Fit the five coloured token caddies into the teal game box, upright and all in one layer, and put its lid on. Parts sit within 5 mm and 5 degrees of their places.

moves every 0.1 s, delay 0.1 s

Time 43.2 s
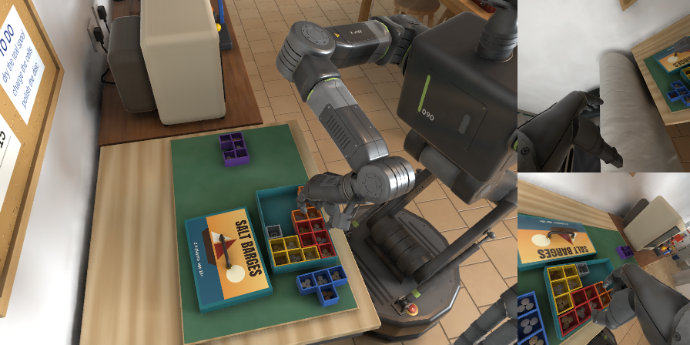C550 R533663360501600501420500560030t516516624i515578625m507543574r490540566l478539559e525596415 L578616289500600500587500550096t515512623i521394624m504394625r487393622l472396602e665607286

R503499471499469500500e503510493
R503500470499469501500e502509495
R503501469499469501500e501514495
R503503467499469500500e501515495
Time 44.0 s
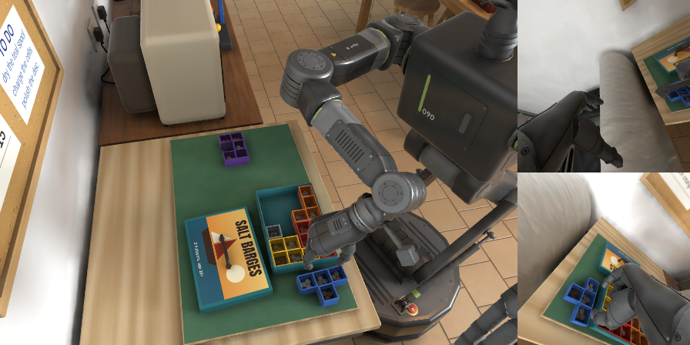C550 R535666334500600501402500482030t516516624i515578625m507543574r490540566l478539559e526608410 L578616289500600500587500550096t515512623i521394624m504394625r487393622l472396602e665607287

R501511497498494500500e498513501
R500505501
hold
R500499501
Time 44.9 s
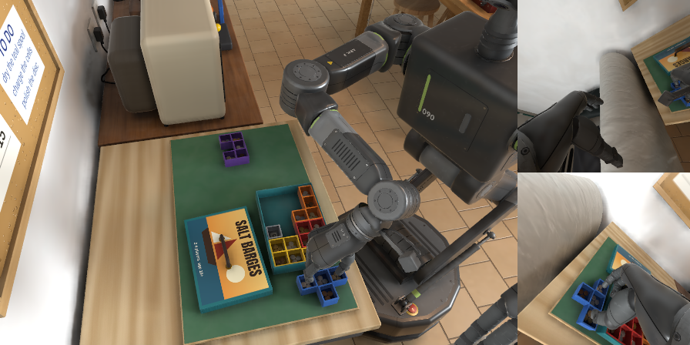C550 R535671332500600500404500474030t516516624i515578625m507543574r490540566l478539559e525614410 L578616289500600500587500550096t515512623i521394624m504394625r487393622l472396602e665607287

R500514502t500503500i500497500e501516499
R500512501t500508500i500492500e502511498
R500507501t500512500i500488500
R501503501500500500500t500501500i500497500
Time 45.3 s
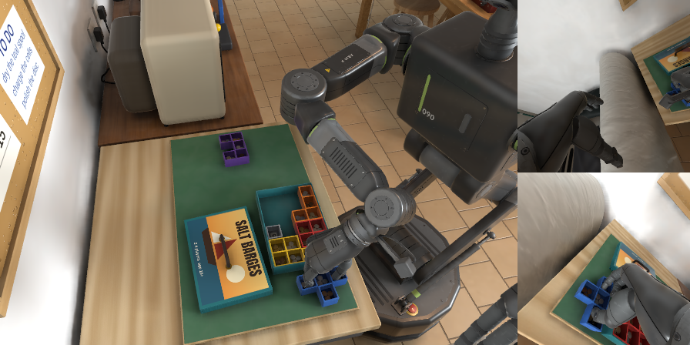C550 R535677332500600500403500474020t516522625i515571626m507543574r490540566l478539559e526620411 L578616289500600500587500550096t515512623i521394624m504394625r487393622l472396602e665607287

Rt500504499i500496499m500500499r500500499l500500499
Rt500507498i501493498m500500497r500500497l501500497
hold
Rt500508499i501492499m500500497r500500497l501501497
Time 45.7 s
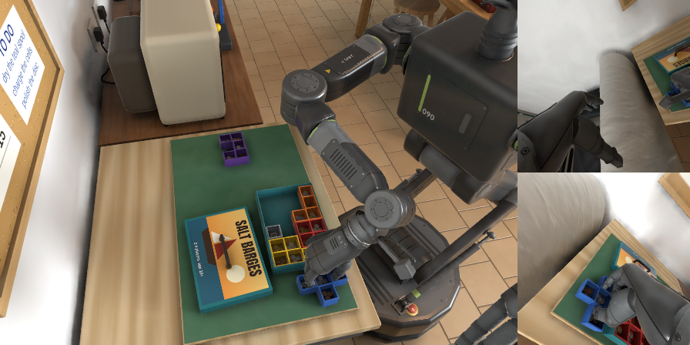C550 R535677332500600500403500474019t515523624i515571625m507543572r490540564l479539558e526621410 L578616289500600500587500550096t515512623i521394624m504394625r487393622l472396602e665607287

Rm500500497r500500497l501501497
Rm500500497
Rm500500497r500500497l500500498
hold
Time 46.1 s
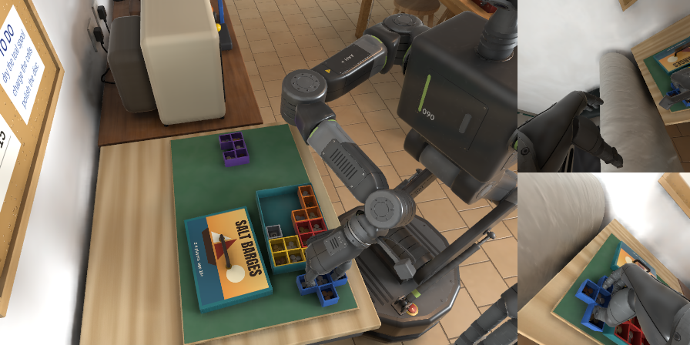C550 R535677332500600500403500474019t515523624i515571626m507543568r490540560l479540554e526621410 L578616289500600500587500550096t515512623i521394624m504394625r487393622l472396602e665607287

Rm500500497r500501497l500500498
hold
R500496502m500500497l500501498
R500489502m500501498r499501499
R500477502500502500500
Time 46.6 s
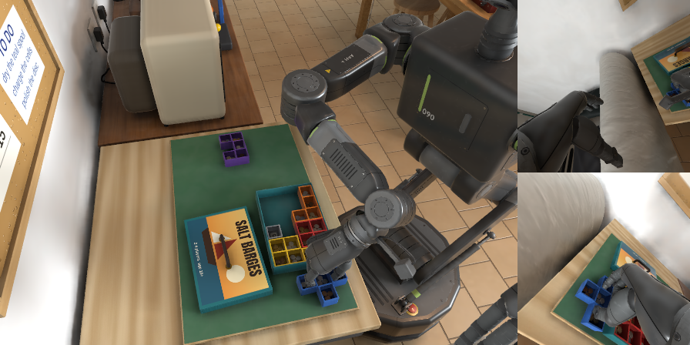C550 R535676332500600500403500474019t515523624i515571626m507543564r490541557l479540552e526620411 L578616289500600500587500550096t515512623i521394624m504394625r487393622l472396602e665607287

R500464503500505500500
R497463509500512500500i501492498m500501499r500501499l500501500
R491471520500522500500e500482501
R487483527500529500500e499483503
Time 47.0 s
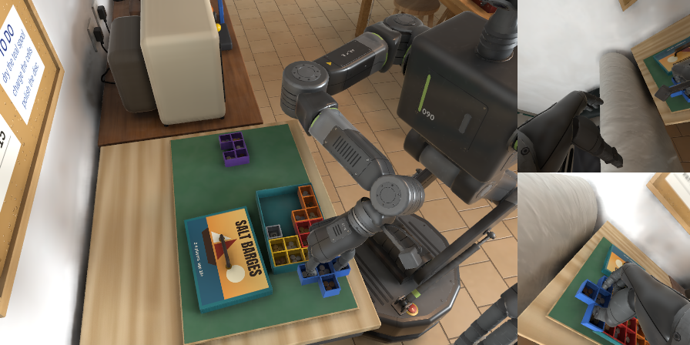C550 R534664334500600500401500486020t515523624i515570625m507545563r490542556l478541551e526613410 L578616289500600500587500550096t515512623i521394624m504394625r487393622l472396602e665607287

R486490529499532500500e500481502
R487496528500533500500e501487500
R488498527500533500500e501488500
R488499526500533500500e501493499
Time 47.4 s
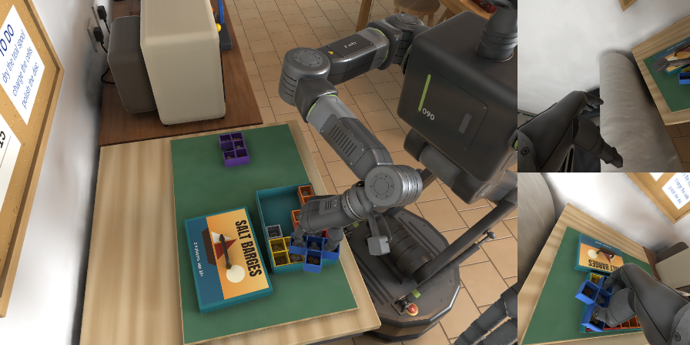C550 R529661344500600499403500524020t515523624i515570625m507545563r490542556l478542551e525608412 L578616289500600500587500550096t515512623i521394624m504394625r487393622l472396602e665607287

R488499525500533501500e501491501
R489499525500532500500e501488501
R489499525500532500500e500486504
R488500527500532500500t502508498r500501499e498487506
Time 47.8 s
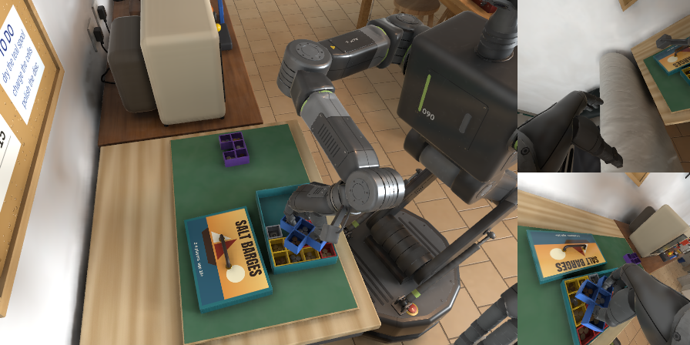C550 R524661355499600498428500570020t515523624i515570625m507545563r490542556l478542551e525602413 L578616289500600500587500550096t515512623i521394624m504394625r487393622l472396602e665607287

R487501528500532500500e496490508
R487504528500530500500e495491510
R488508527500527500500e496489510
R491511521500521500500e498492505
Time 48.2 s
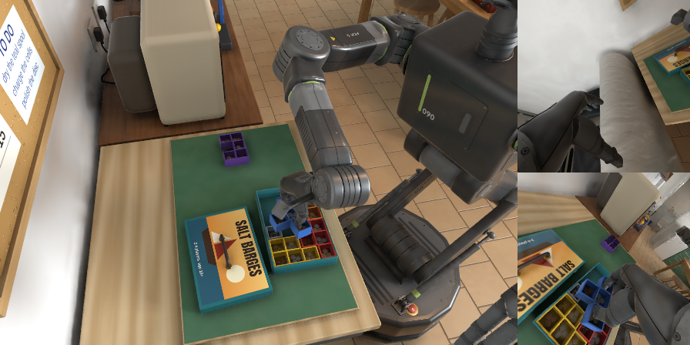C550 R519662366498600499465500594020t516523624i515570625m507545563r490543556l478542551e522597418 L578616289500600500587500550096t515512623i521394624m504394625r487393622l472396602e665607287

R495512513500513500500e500496501
R498508505500506500500
R500503502
hold
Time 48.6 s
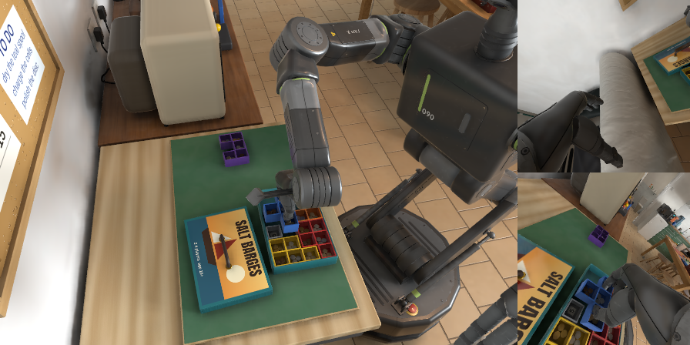C550 R516667370498600499481500598020t516523624i515570625m507545563r490543556l478542551e522596419 L578616289500600500587500550096t515512623i521394624m504394625r487393622l472396602e665607287

hold
hold
R500500502501499499500
R499500502502498498500t499508499
R500501501502498498500
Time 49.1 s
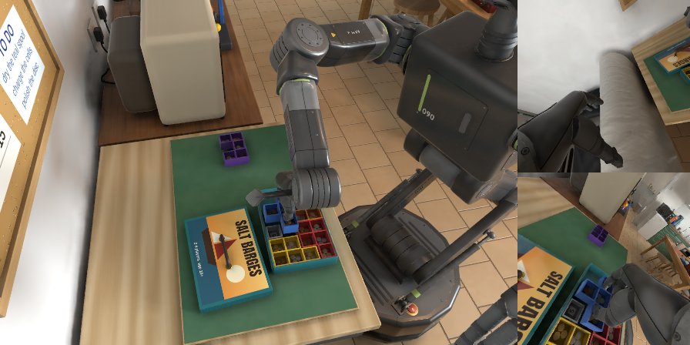C550 R517667370498600500481500598020t516523624i515570625m507545563r490543556l478542551e522597419 L578616289500600500587500550096t515512623i521394624m504394625r487393622l472396602e665607287

R500501501
R500502501
R500502502
R501503502
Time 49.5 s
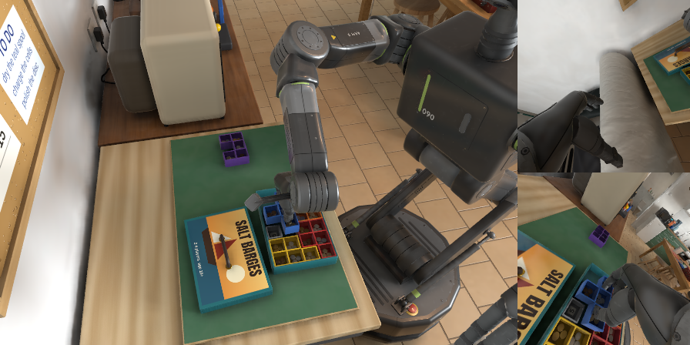C550 R516668370500600502479498598020t515523624i515570625m507545563r490543556l478542551e522598418 L578616289500600500587500550096t515512623i521394624m504394625r487393622l472396602e665607287

R501504501
R500505501
R500505501
R500505500
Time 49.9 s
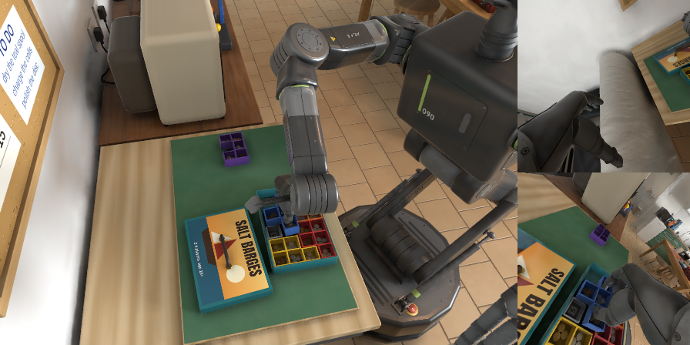C550 R516670370500600502479498598020t515523624i515570625m507545563r490543556l478542551e522599418 L578616289500600500587500550096t515512623i521394624m504394625r487393622l472396602e665607287

R501497501
R501495502
hold
hold
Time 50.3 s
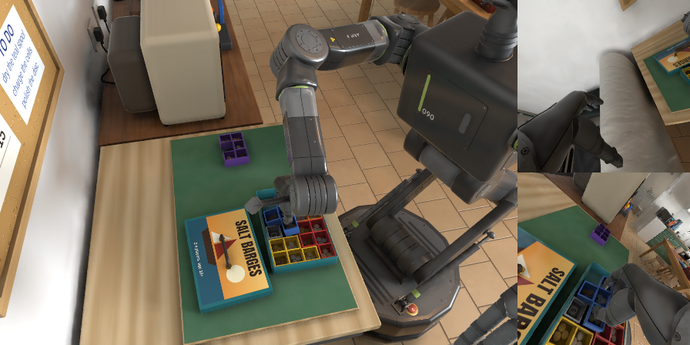C550 R516670370500600502479498598020t515523624i515570625m507545563r490543556l478542551e522599418 L578616289500600500587500550096t515512623i521394624m504394625r487393622l472396602e665607287

hold
Rt502508499
R501497501
R501493501
R501490502
